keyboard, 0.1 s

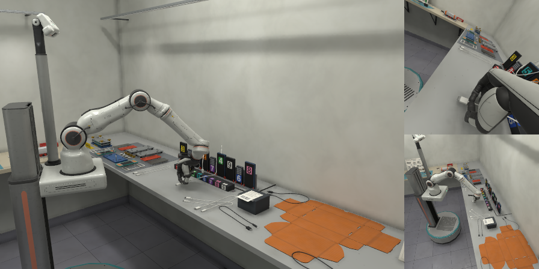R -122 733 1787, -14 99 -6, -44 0 90, 0, tips 24 55 155, 27 74 157, 9 62 98, -14 58 88, -31 56 79. Base. Camera 1538, 0 24 97, 100 1 0

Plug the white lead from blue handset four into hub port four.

> d1 r18 w6 i2 e1 l2
